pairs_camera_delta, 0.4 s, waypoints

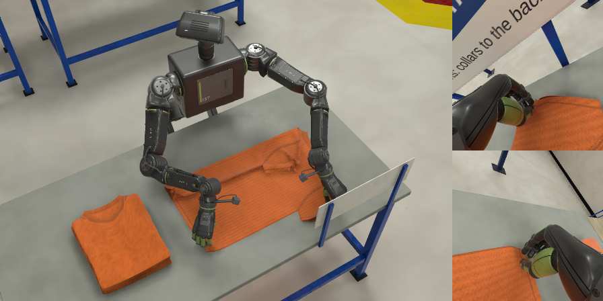R -64 340 1908, 2 64 77, -22 75 -62, 9, tips 15 35 124, 21 59 125, 4 59 125, -12 59 121, -28 60 109. L 413 218 1994, 3 66 75, -64 -56 52, 0, tips 16 -43 122, 21 -56 125, 4 -54 124, -12 -52 122, -28 -53 109. Base. Camera 1721, -1 -64 -77

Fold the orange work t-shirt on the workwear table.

R: position x=+1 y=+4 z=+0 rotation rx=-0.3 ry=+4.3 rz=+5.1 grip=+20 thumb thumb_x=+0 thumb_y=-11 thumb_z=+0 index index_x=+0 index_y=+10 index_z=+0 middle middle_x=+0 middle_y=+10 middle_z=+0 ring ring_x=+0 ring_y=+11 ring_z=+0 little little_x=+0 little_y=+10 little_z=+0 | L: thumb thumb_x=+1 thumb_y=-6 thumb_z=-2 index index_x=+0 index_y=+6 index_z=-2 middle middle_x=+0 middle_y=+0 middle_z=-1 ring ring_x=+0 ring_y=+0 ring_z=+0 little little_x=+0 little_y=+0 little_z=+0 | base forward=+0 left=+0 turn_left=+0.0
